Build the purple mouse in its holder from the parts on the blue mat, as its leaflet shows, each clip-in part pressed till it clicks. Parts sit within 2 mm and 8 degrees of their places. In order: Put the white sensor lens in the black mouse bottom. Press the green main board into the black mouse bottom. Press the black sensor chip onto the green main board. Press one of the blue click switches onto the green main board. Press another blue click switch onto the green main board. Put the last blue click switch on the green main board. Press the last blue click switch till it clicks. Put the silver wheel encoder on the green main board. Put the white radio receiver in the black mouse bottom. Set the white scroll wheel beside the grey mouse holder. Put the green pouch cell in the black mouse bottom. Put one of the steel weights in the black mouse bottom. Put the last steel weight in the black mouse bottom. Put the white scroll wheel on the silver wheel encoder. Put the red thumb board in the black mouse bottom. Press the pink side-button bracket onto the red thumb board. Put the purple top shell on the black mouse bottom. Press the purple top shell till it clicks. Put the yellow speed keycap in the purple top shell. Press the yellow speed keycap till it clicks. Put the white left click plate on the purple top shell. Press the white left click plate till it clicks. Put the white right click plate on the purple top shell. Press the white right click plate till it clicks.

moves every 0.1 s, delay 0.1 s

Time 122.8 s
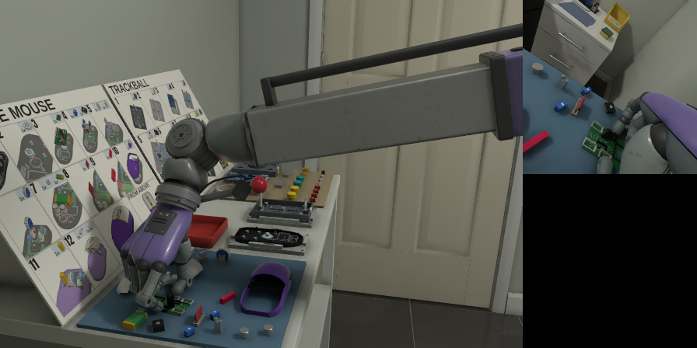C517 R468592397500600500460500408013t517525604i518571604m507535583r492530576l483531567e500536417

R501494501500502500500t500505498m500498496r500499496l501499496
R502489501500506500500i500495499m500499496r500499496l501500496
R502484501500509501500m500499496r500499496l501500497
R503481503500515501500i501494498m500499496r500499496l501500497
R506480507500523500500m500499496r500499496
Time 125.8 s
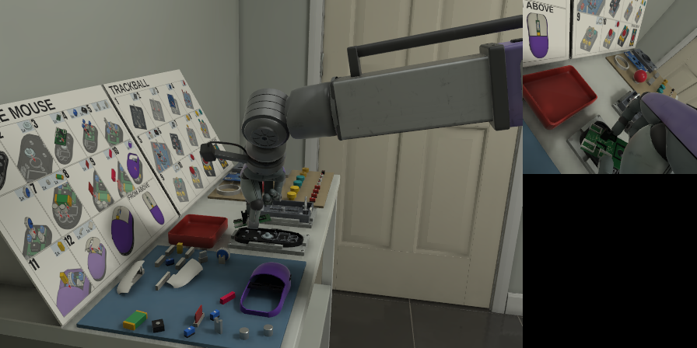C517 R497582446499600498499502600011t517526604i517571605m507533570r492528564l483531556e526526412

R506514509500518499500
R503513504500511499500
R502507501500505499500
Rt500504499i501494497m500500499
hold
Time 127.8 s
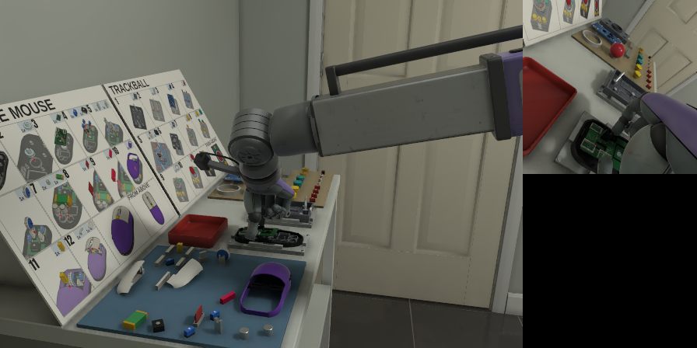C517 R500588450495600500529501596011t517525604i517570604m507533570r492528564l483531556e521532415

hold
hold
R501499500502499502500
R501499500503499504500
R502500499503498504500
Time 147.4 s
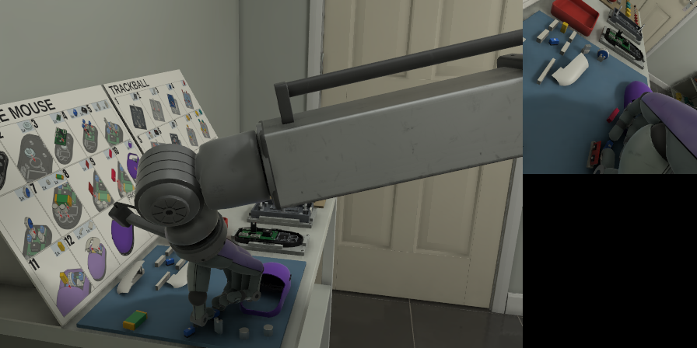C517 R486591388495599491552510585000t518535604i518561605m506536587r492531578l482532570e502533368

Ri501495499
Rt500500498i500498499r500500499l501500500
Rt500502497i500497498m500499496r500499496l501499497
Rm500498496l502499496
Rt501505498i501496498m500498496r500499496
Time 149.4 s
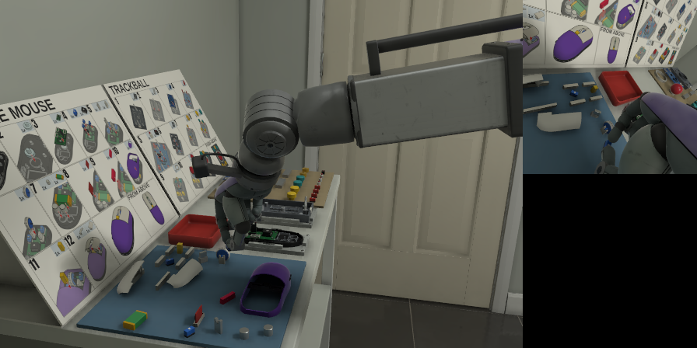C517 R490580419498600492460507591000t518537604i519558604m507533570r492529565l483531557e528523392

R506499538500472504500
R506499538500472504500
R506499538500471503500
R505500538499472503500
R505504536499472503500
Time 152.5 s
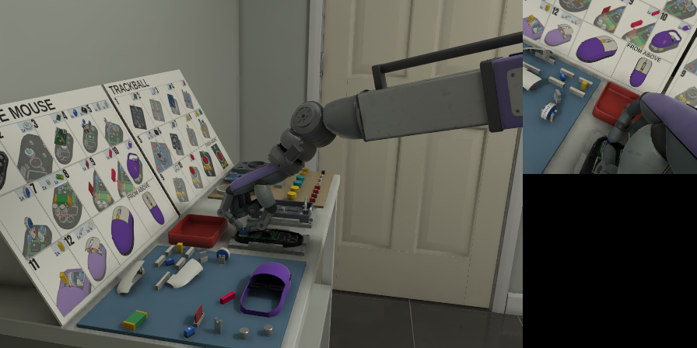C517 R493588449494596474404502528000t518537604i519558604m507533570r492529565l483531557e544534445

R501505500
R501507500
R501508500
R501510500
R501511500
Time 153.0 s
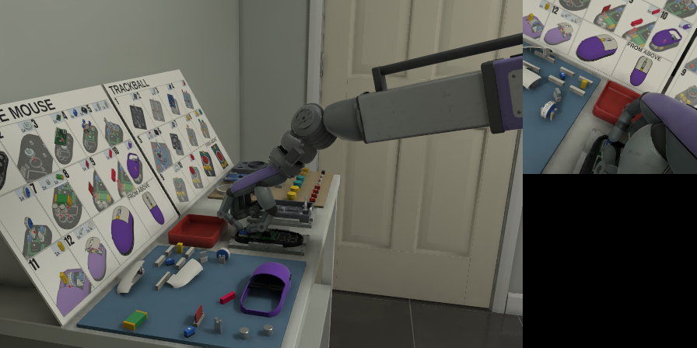C517 R493589450494596474404501528000t519537603i520558602m507533570r492529565l483531557e544535445

R501513499499500499500
R500500500
R500500500500500500500
R500501500i500494499r500500498
hold
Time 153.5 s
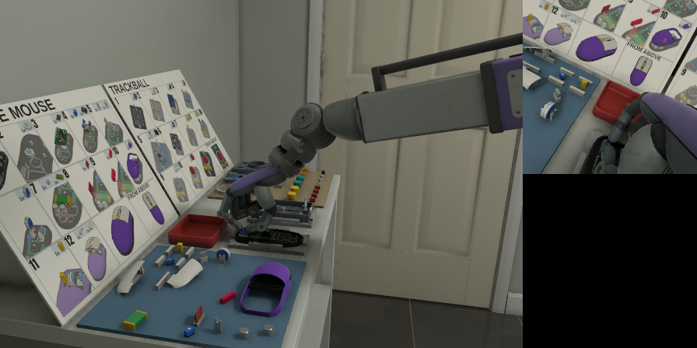C517 R493589450494596474404501528000t518537604i519558603m507533570r492529565l483531557e544534445

hold
hold
R501500500500500499500
R501499500
hold
hold
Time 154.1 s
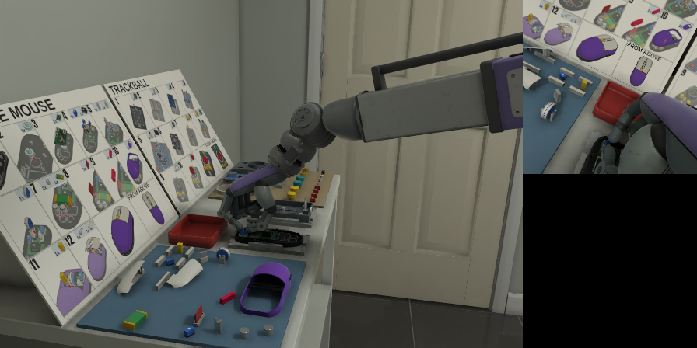C517 R493589450494596474404502528000t518537604i519558603m507533570r492529564l483531557e544534445

Rt500503499i500497499r500500499
Rt500500499i500500499r500500501l500500501
Rt500499500i500501500r499500500l499500500
Rr500500499l500500499
Rt500498500i500502501r500500499l501500500
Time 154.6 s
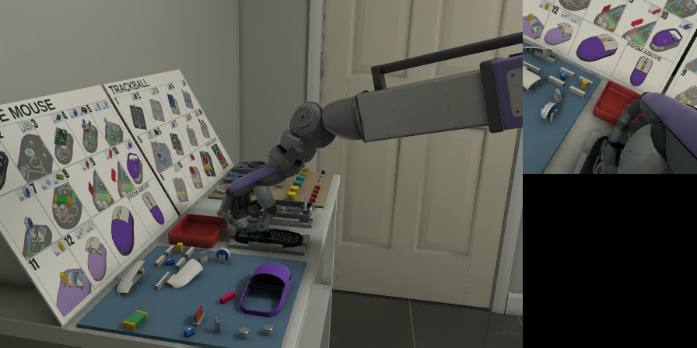C517 R493589449495596474404502528000t518536604i519558603m507533570r492529565l483530557e544534445

Rt500498500l501500500
Rt500497500i499504501
Rt500498500i499504501
Rm500500501r500500501l500500501
Ri500501500
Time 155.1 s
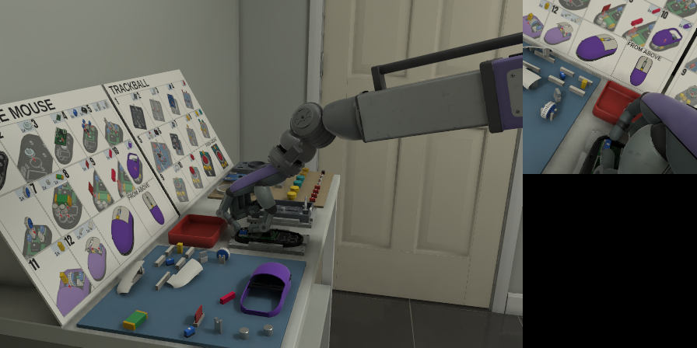C517 R493589450495596474404502528000t518533604i518562604m507533570r492529564l483530556e544534445

R501491499500498500500i500499500
R500478497501495500500i500499500
R498471487502491500500m500500505r500500503l500501504
R494474472504487500500m500500507l500500505
R491483460505484500500m500502511r499502508l500501509
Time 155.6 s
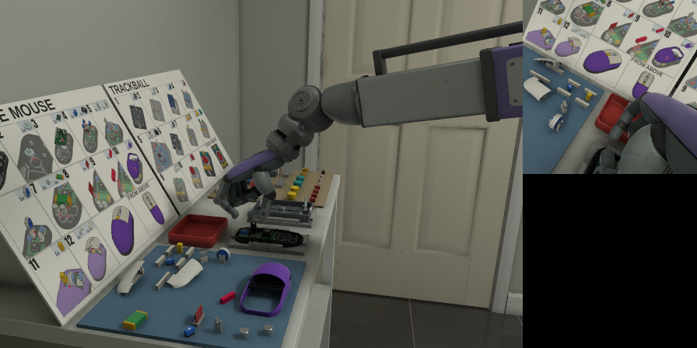C517 R492580446497597476402502519000t518533604i518562604m507532573r492528567l482531559e543528444

R490492454505483500500l500501505
R489497453504483500500m500502506r499501505
R489499452504482500500m500502504r500501503l500501502
R490499452504482501500r500501503l500501503
R490499451504483502500m499501503r500501503l500501505
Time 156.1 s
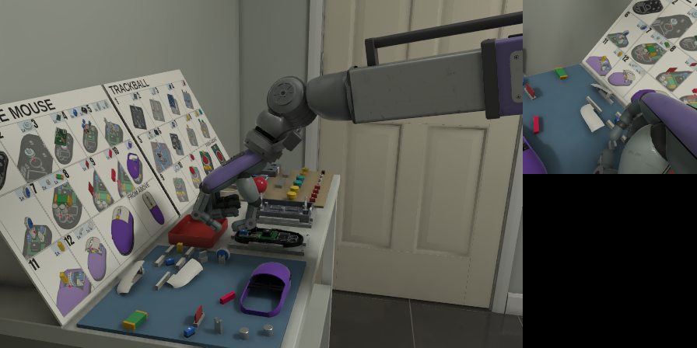C517 R487577422504599485401502487001t518533604i518562604m507535584r492531576l482532566e536523428

R490499452504483502500
R490499452504483502500
R490501452504483502500m500501501l500500501
R490503453503483502500l500500501
R491507457503484502500
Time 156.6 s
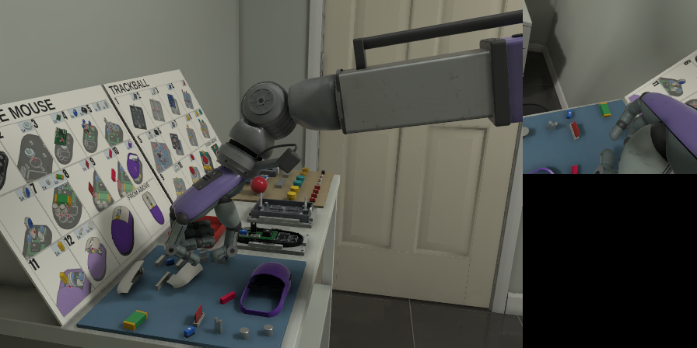C517 R481578396504600495410501457001t518533604i518562604m506536587r491531578l482533570e528523409

R493513464502486503500
R496516474502489503500
R498515483501492502500
R499510491501495501500
hold
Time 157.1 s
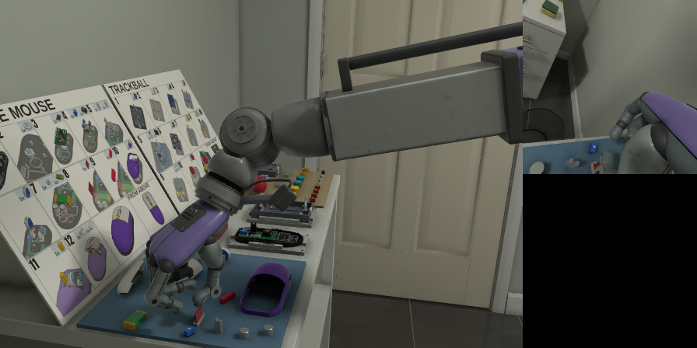C517 R478585381501600500421500439001t518533604i518562604m506536587r491531579l482532570e522529397

hold
hold
R503503499499500501500
R504507497
R503508498
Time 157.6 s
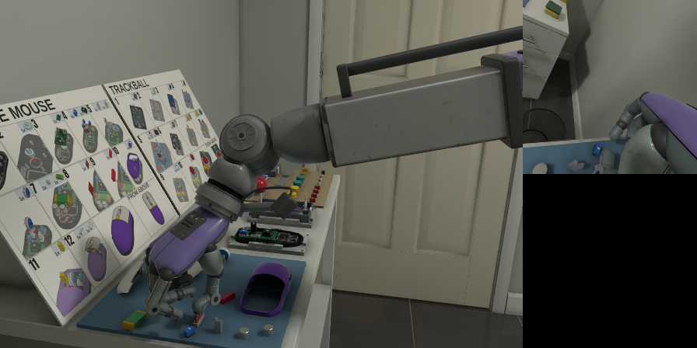C517 R478587380500600500421500438001t518533604i518562604m506536587r491531579l482532570e522530396

R502507500
R501506501
R501505500
R501503500
R501502500500499500500
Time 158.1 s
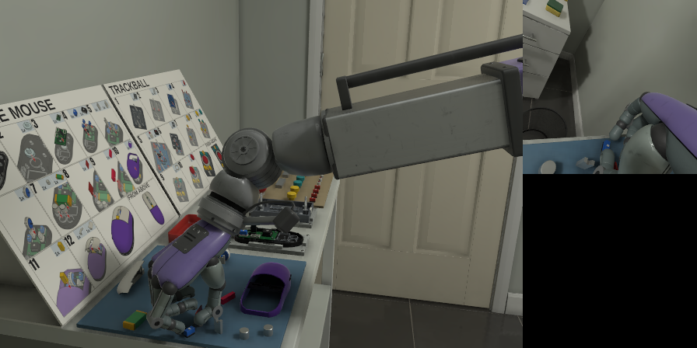C517 R478591380500600500421500438001t518533604i518562604m506536587r491531579l482532570e522534396

hold
hold
hold
R501498501
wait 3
Rt499504500i500497500
Rt500505500i501496499
Ri501495499
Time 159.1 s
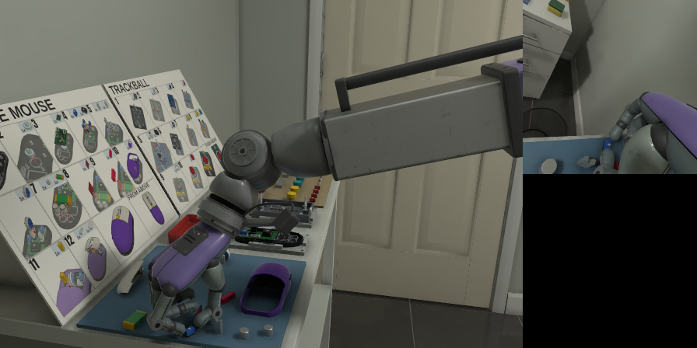C517 R478591380500600500422500438000t518534604i518561604m506536587r491531579l482532570e522535396

Rt500503500i501495499
Rt500499499i500499499m500500499r500500499
Rt500502497i500497498m500499496r500499496l501499498
Rm500498496l501499496
Rt500505498i501495498m500498496r500499496l502499496
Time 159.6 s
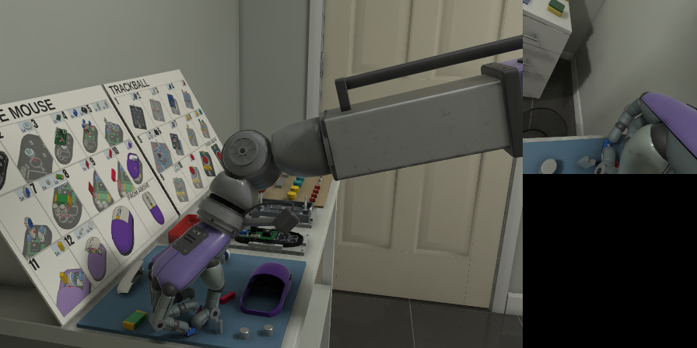C517 R478591380500600500422500438000t518536604i519557603m506536586r491531578l482532570e522535396

R501496500500501500500m500498496r500499496l502499496
R501492501500502500500m500498496r500499496l501500496
R502487502500503500500m500499496r500499496l501499496
R502480503500504500500m501499496r500499496l501499496
R505477512500507500500m501499496r500499496l501500496
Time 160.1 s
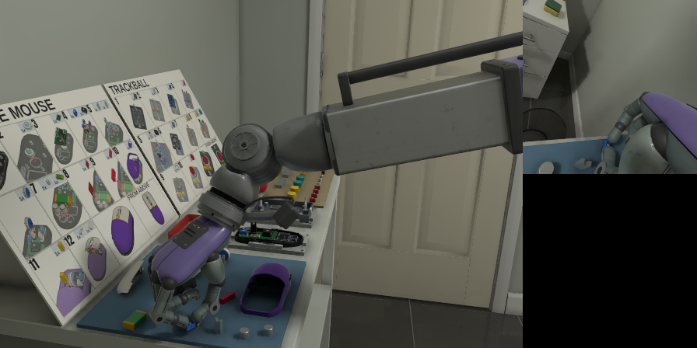C517 R478588380500600500420500440000t518536604i519557604m506533579r492530572l483531562e523532396

R509478527500512500500m500499496r500499496
R513485539500516500500m500499496r500499496
R515492546500518500500m500499496r500500496l500500498
R515497549500518500500
R515499549501518499500i501495497m500500497r500500497
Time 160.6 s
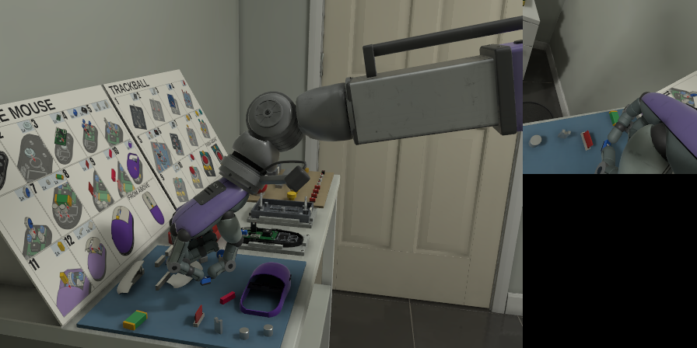C517 R483580395500600499409500460000t518537604i519557604m507532573r492528567l484531558e531525404

R515500548501518499500
R516500549501518500500
R515499549501518500500
R515499549501518499500
R515499550501518499500
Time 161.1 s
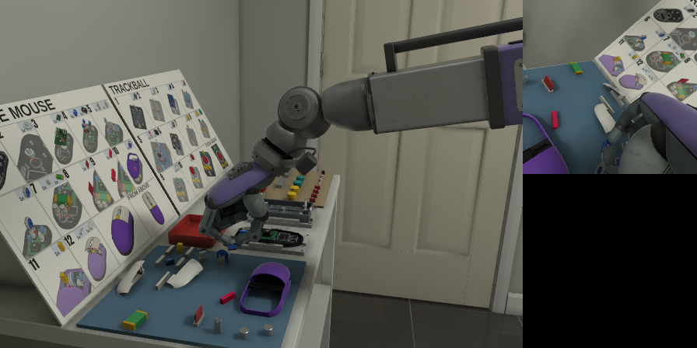C517 R490580421501600499400500491000t518537604i519557604m507532570r492528565l483531556e540524418

R516500549501517499500
R514502544501516500500
R512507538501515500500
R509512527501512499500
R505515514501507499500
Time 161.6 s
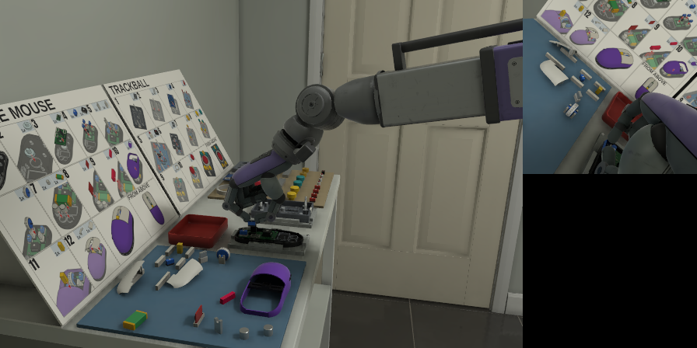C517 R498581444501600499402501521000t518537604i519557604m507532570r492528565l483531556e547525431

R502513505500503500500
hold
hold
R501499500501500500500
hold
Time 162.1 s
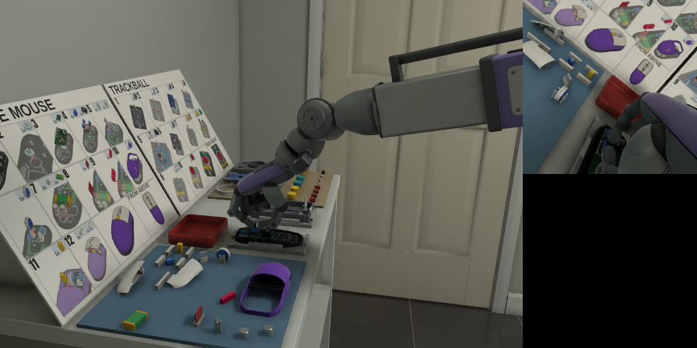C517 R499586448502600499404502528000t518537604i519557604m507532570r492528565l483531556e547529433

hold
R501500500499502500500
R501501501499504500500
R501502501
R501502500
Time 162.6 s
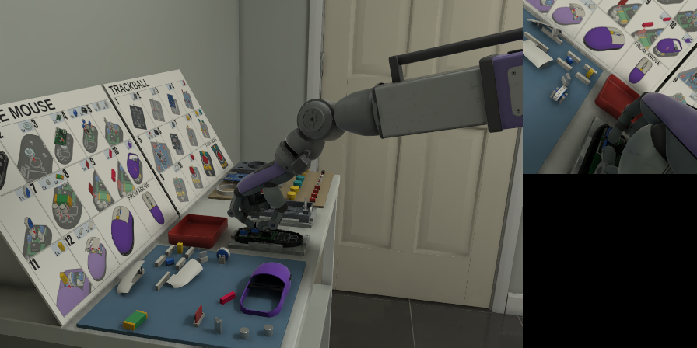C517 R499587448502600499405502531000t518537604i519557604m507532570r492528565l483531556e547530432

R501502500
R501502500
hold
R501500500
R501500500
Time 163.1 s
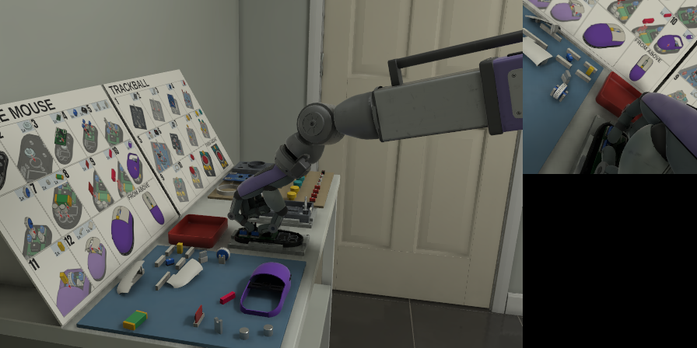C517 R499588448502600499405502531000t518537604i519557604m507532570r492528565l483531556e547531432

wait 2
R501501500
R501504500
R501506500
R501508500
R501510500
R501511500
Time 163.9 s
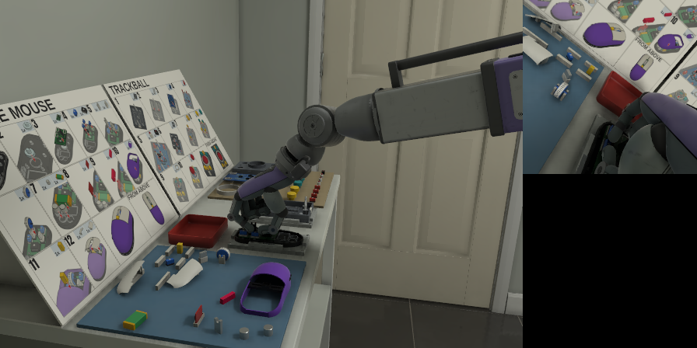C517 R499589448501600499405501531000t518537603i519558603m507532570r492528565l483531556e547532432

R501513500
R500500501500500500500
hold
hold
hold
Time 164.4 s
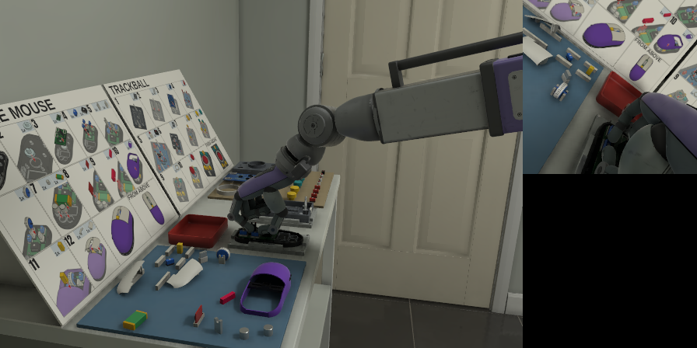C517 R499589448501600499405501531000t518537604i519558603m507532570r492528565l483531556e547532432

hold
hold
R500500500
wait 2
R501500501
R501499500
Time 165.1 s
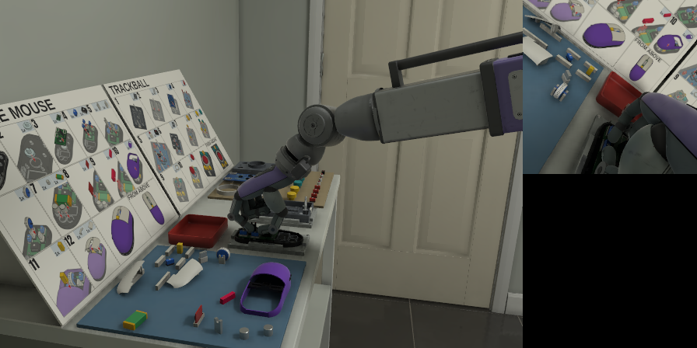C517 R499588448501600499405501531000t518537604i519558603m507532570r492528565l483531556e547531432

hold
hold
hold
Ri500495497m500501500
Rt500502499i500498499
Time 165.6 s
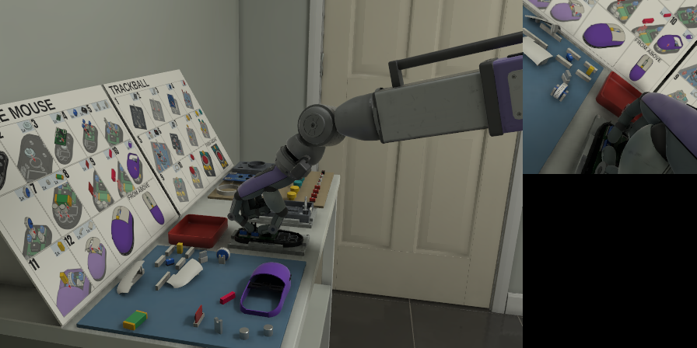C517 R499588448501600499405501531000t518537604i519557604m507532570r492528565l483531556e547531432

Rt500499500i501500500m500499500r500500499
Ri500501500m500499500r500500499
Rt500499500r499500500
Rt500498500i499502500r499500500
Ri500502501r500500499
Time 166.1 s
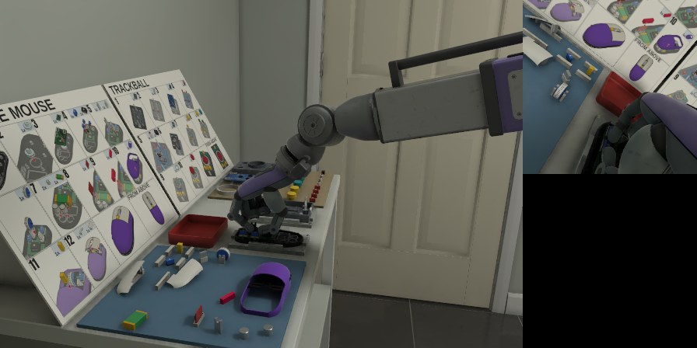C517 R499588448501600499405501531000t517535604i519559603m507531570r492528566l483530556e547531432

Ri500502501r501500500
Ri500502501m500501503r500500502l500500502
R497491499500495500500i500502501
R493479496500488500500i500502501l500500502
R484478490500480500500m500501506r500501503l500500504
R473486483500474500500m499502509l499501508
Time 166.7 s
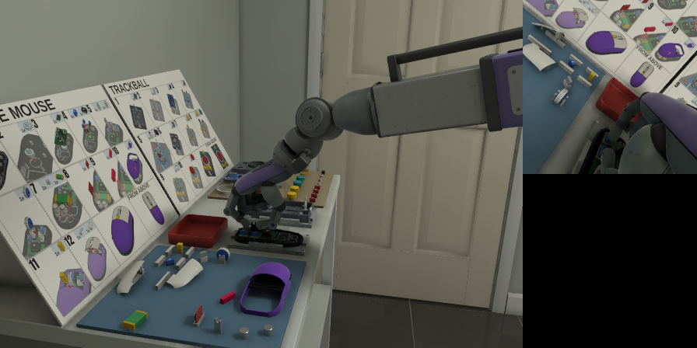C517 R497585447501600499403501524000t517534604i519561605m507532573r492528568l483530558e546528433

R465494479500471500500i499500500m499502510r500501503l499501506
R462497479500471501500t500501500m499503508r500501503
R462499478499470501500m500501503r500501503l500501502
R463500478499470501500m500501503r500501503l500501502
R465503479499471501500m500501502r499501503l500501502
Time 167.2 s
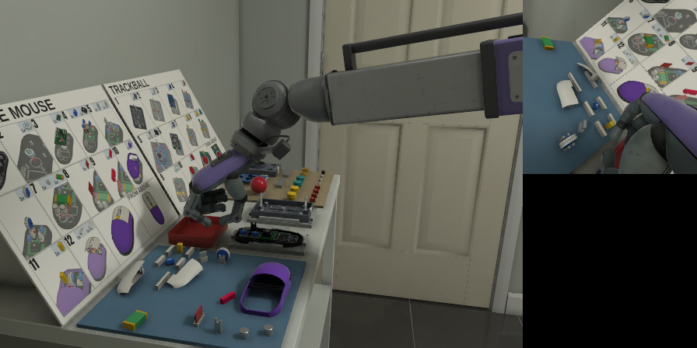C517 R480581437501600501404501473000t517535604i518561605m506535584r492530573l482531565e527526437

R467506480499473501500r499501504l500501505
R474509484499478501500m500501501
R481510489499483501500l500500502
R490507494499489501500l500500501
R497503498
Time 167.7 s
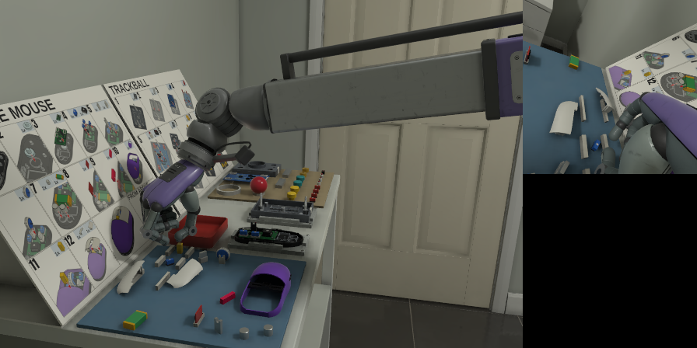C517 R464585428500600500424500435000t517535604i518561605m506536586r491531578l482532570e505530439

hold
hold
R503503498501500500500t500499500
R504507497t500498500i500501500
R504508498
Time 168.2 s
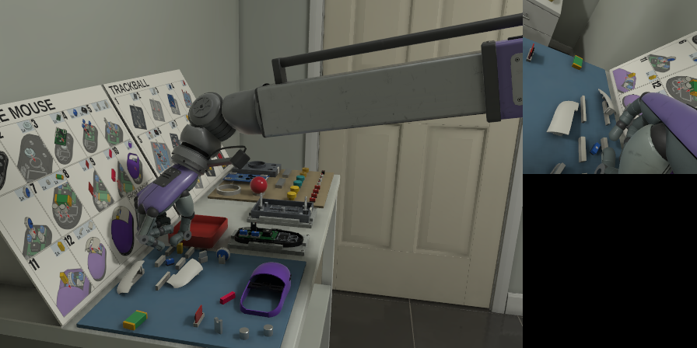C517 R463586427500600500427500432000t517535604i518561605m506536587r491531578l482532570e504531439

R502507500
R501506500
R501504500
R502503500
hold
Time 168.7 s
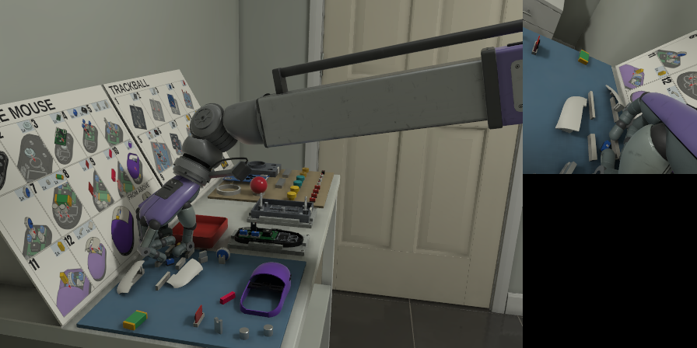C517 R464590427500600501427500432001t517533604i518562605m506536587r491531578l482532570e504535438

R501500500
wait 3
Rt500503500i500497499
Rt500505500i501495499
hold
Rt500502500i501495499
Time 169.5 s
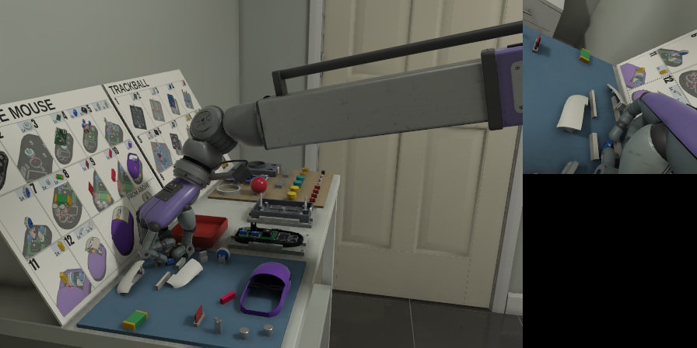C517 R464591427500600501427500432000t517536604i519560604m506536587r491531578l482532570e504535438

Rt500500499i500498499r500500499
Rt500502497i500497498m500498496r500499496l501499498
Rl502499496
Rt501505498i501495498m500498496r500499496
R501497501m500498496r500499496l502500496
